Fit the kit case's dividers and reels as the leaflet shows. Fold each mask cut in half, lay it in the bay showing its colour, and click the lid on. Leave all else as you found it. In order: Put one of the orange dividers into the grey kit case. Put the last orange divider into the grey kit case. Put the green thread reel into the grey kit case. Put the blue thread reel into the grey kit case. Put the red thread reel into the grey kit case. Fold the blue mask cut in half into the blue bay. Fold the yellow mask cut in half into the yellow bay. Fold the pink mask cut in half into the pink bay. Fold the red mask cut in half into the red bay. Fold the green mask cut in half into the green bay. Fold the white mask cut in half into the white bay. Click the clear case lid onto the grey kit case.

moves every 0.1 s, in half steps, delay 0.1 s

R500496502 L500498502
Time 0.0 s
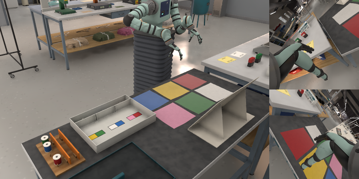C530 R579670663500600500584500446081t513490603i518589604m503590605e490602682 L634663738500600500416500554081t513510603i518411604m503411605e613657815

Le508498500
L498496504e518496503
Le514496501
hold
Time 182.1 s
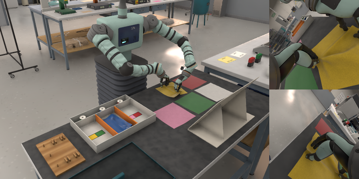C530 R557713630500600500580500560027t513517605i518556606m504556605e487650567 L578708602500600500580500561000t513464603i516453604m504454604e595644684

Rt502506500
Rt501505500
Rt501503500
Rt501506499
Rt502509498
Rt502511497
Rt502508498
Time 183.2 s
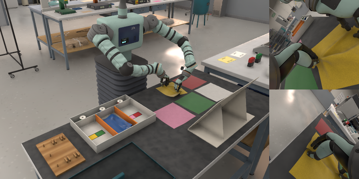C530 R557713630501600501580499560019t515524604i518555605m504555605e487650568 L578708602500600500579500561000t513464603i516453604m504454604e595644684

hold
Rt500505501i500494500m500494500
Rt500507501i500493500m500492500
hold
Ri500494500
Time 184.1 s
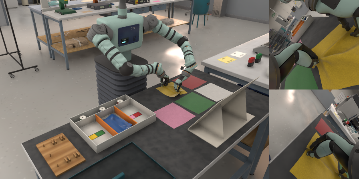C530 R557713630500600500580500560010t515524606i518547606m504547605e487649567 L578708602500600500580500561000t513464603i516453604m504454604e595644684

hold
Rt498505499i500494500m500495500
hold
Ri500494499m500495500
Ri500494499m500495500
Rt498506499i500498500m500498500
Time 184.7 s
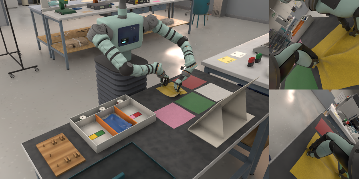C530 R557713630500600500580500560006t514524606i518542605m504543605e487649567 L578708602500600500580500561000t513464603i516453604m504454604e595644684

Rt499512497i500497499m500499499
Rt500519494i499493497m500497497
Rt501526491i499489495m500495497
hold
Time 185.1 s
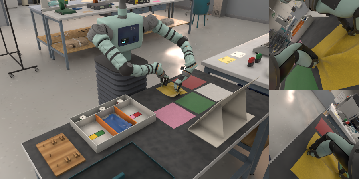C530 R557713630500600500580500560000t514527605i518539605m504540604e487650567 L578708602500600500580500561000t513464603i516453604m504454604e595644684

hold
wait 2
Rm501496498
hold
R498498500 L498494500
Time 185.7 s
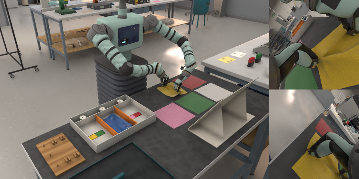C530 R557713630500600500580499560000t513529605i514540605m504538604e487650568 L578708602500600500580500561000t513464603i516453604m504454604e595644684

R498494498 L498490500
R498488500 L500486498
R496482500 L498482498
R494476498i502488494 L498478498
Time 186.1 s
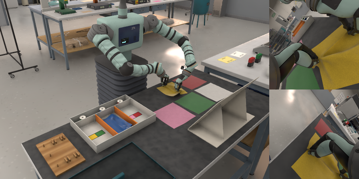C530 R557712630501600500580499561000t513530605i514540605m504538604e487649567 L579707602500600500579500561000t513464603i516453604m504454604e595644684

R494470498 L498474498
R496468498 L500472496
R496470498 L502474496500498500500
R494472496 L502474496500496500500
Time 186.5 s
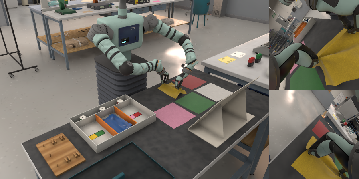C530 R556706630501600500580499560000t513530605i516541605m504539604e487647565 L579702601500600500579500561000t513464603i516453604m504454604e597641684

R494470494500498500500 L502472496500496500500
R496468494500496500500 L500472496500496500500
R496470494500496502500 L500474494502496500500
R496472492500496500500 L504476492
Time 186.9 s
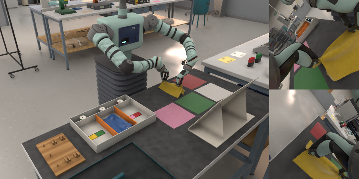C530 R556700628501600500579499562000t513530605i516541605m504539604e487643562 L580696600500600500577500563000t513464603i516453604m504454604e598638684

R497472490500496500500 L504476492500498500500
R499472490500496500500 L503476490
R501474488 L505478488
R501474486 L505478488
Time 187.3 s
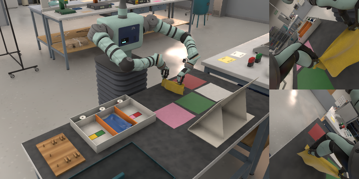C530 R556694626501600500577499564000t513531605i516541605m504539604e488639559 L581691598500600500576500564000t513464603i516453604m504454604e599636683

R503474486 L503478488
R505476486 L503478486
R505476484 L505476486
R503476484 L505478488
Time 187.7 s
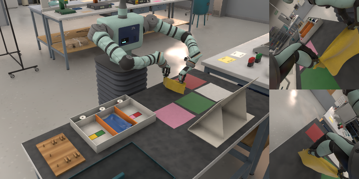C530 R557689623501600500577499564000t513531605i516541605m504539604e488635557 L583687595500600500577500564000t513464603i516453604m504454604e600634680

R503476486 L505478486
R505476484 L503478486
R505476484 L503478488
R505476484 L505476488
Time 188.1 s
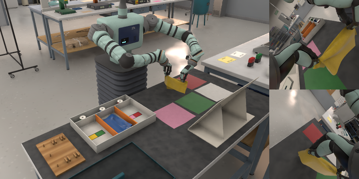C530 R559684619501600500577499564000t513531605i516541605m504539604e488631555 L585683592500600500576500564000t513464603i516453604m504454604e600632677

R505476484 L505476488
R503476486 L503478486
R503476486 L503478486
R503478486 L503480488
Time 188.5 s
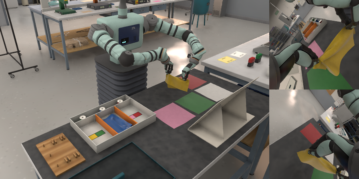C530 R561680616500600500577499564000t513531605i516541605m504539604e488627553 L586679589500600500576500564000t513464603i516453604m504454604e601630674

R503480488 L503482490
R502484492 L502486494
R500488494 L500490496
L498492498
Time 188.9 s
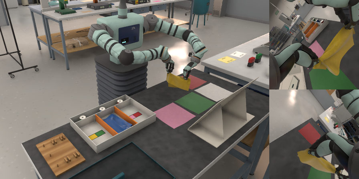C530 R562676613500600500577500564000t513531605i516541605m504539604e488624552 L588676587500600500576500564000t513464603i516453604m504454604e601628672

hold
L498496500
hold
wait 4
R498496500 B500497500
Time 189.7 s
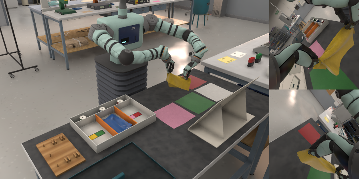C530 R562676613500600500577500564000t513531605i516541605m504539604e488624552 L588675587500600500576500564000t513464603i516453604m504454604e601628672

B500491500
B500483500
R492496496500500500500 B500475500
B500467500
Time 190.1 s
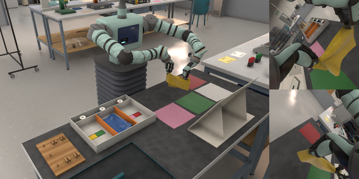C530 R560676611500600500577500564000t513531605i516541605m504539604e484624549 L585675585500600500576500564000t513464603i516453604m504454604e598628669

B499460500
B499455500
B500449500
B500444500
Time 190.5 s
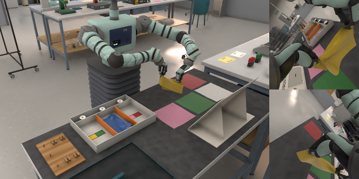C530 R546676599500600500577500564000t513531605i516541605m504539604e471624538 L571675573500600500576500564000t513464603i516453604m504454604e585628658

B499440500
B499436500
B500433500
B500431499
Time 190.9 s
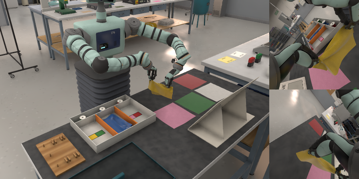C530 R526676582500600500577500564000t513531605i516541605m504539604e451624521 L551675556500600500576500564000t513464603i516453604m504454604e564628641

B499431499
B499431500
B499431500
B500433500
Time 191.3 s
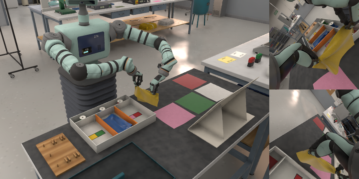C530 R502676562500600500577500564000t513531605i516541605m504539604e428624501 L527675536500600500577500564000t513464603i516453604m504454604e541628621

B500437500
B499440500
B499444500
B500449500
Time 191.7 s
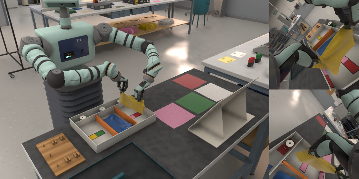C530 R479676544500600500577500564000t513531605i516541605m504539604e406624483 L505675517500600500577500564000t513464603i516453604m504454604e519628603

B500456500
B500462500
B500469500
B499476500
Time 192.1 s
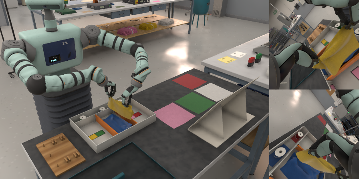C530 R463676530500600500577500564000t513531605i516541605m504539604e390624470 L489675504500600500577500564000t513464603i516453604m504454604e503628590

B499483500
B500491500
hold
hold
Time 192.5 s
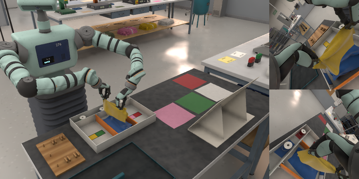C530 R457676525500600500577500564000t513531605i516541605m504539604e384624465 L483675499500600500577500564000t513464603i516453604m504454604e497628585

hold
hold
hold
hold
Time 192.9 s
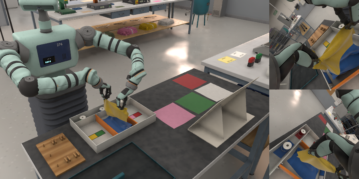C530 R458676526500600500577500564000t513531605i516541605m504539604e384624465 L484675500500600500577500564000t513464603i516453604m504454604e497628585

hold
hold
hold
hold
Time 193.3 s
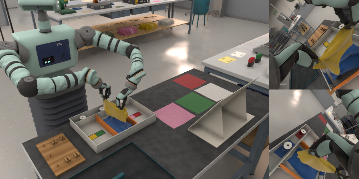C530 R458676526500600500577500564000t513531605i516541605m504539604e384624465 L483675500500600500577500564000t513464603i516453604m504454604e497628585

hold
hold
hold
hold
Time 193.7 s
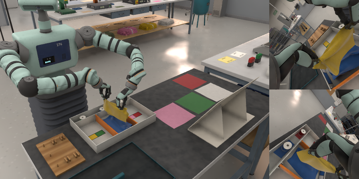C530 R458676526500600500577500564000t513531605i516541605m504539604e384624465 L484675500500600500577500564000t513464603i516453604m504454604e497628585

hold
hold
hold
hold
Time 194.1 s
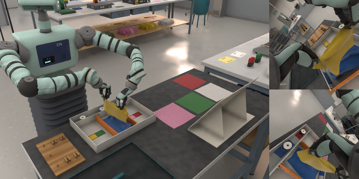C530 R458676526500600500577500564000t513531605i516541605m504539604e384624465 L484675500500600500577500564000t513464603i516453604m504454604e497628585

hold
R481496487 L481496487
R466496474 L464496472
R460496468 L458498466
R460496468 L458496466
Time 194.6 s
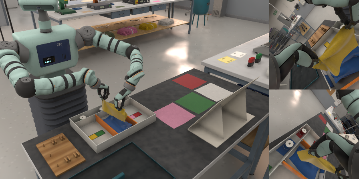C530 R455676523500600500577500564000t513531605i516541605m504539604e380624462 L480675497500600500577500564000t513464603i516453604m504454604e496628582

R462494472 L460496468
R462494472 L460498470
R462496472 L460496470
R462496472 L460496470
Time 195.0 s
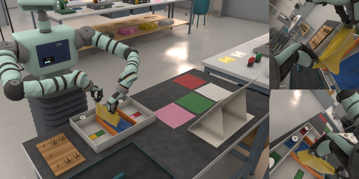C530 R447675516501600500577500564000t513531605i516541605m504539604e372623456 L472675489500600500577500564000t513464603i516453604m504454604e494629575

R462496470 L460496470
R462496470 L460496468
R462496472 L460498468
R464496472 L460496470
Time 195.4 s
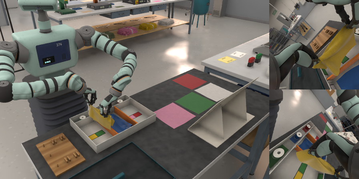C530 R439675509501600500577500564000t513531605i516541605m504539604e362622451 L463675482500600500577500564000t513464603i516453604m504454604e491630567

R464496470 L460496470
R464496470 L460498470
R464496472 L462496470
R464496472 L462496470
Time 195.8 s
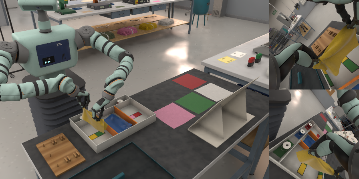C530 R431674502500600500577500564000t513531605i516541605m504539604e353620448 L455675475500600500577500564000t513464603i516453604m504454604e487630559

R466496476 L464500474
R473500480 L471502478
R481506485 L479508485
R489508491 L488512493
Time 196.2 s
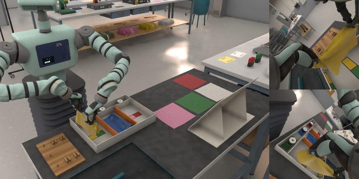C530 R424674496501600500577500564000t513531605i516541605m504539604e344619446 L447676468500600501577500564000t513464603i516453604m504454604e482630552

R496510498 L494516498
R498514502 L500520502
R500514504 L500520504
R500514504 L498518504
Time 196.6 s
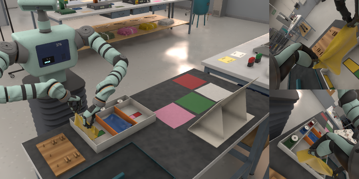C530 R422678495500600500577500564000t513531605i516541605m504539604e342620446 L446680467500600500577500564000t513464603i516453604m504454604e479632551

R498514502 L498520502
R498514502 L500520502
R500514502 L500520502
R500512502 L500518502
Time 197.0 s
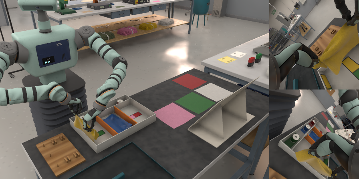C530 R422681495500600500577500564000t513531605i516541605m504539604e342623447 L446685467500600500577500564000t513464603i516453604m504454604e478635551

R500512502 L500516504
R502510504 L502516506
R504508508 L504512508
R507506510 L506506508
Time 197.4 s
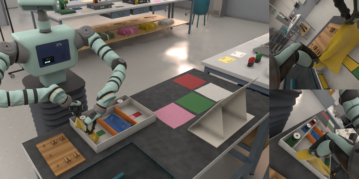C530 R423684495500600500577500564000t513531605i516541605m504539604e342625447 L446690467500600500577500564000t513464603i516453604m504454604e477638551

R509504509 L509504509
R511502509 L511504511
R513502513 L511504513
R513504513 L513504513
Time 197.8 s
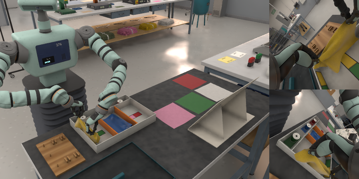C530 R425686496500600500577500564000t513531605i516541605m504539604e345627448 L448692469500600500577500564000t513464603i516453604m504454604e478639553

R511506511 L513506513
R511506513 L513506513
R513506513 L511506511
R513506513 L511508511
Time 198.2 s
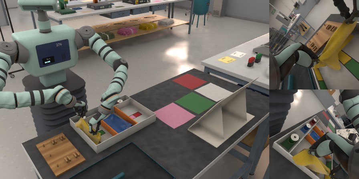C530 R428688499500600500577500564000t513531605i516541605m504539604e348629449 L451694471500600500577500564000t513464603i516453604m504454604e479640556

R511506511 L511508511
R509508511 L511508511
R511508511 L511508511
R511506509 L511508511
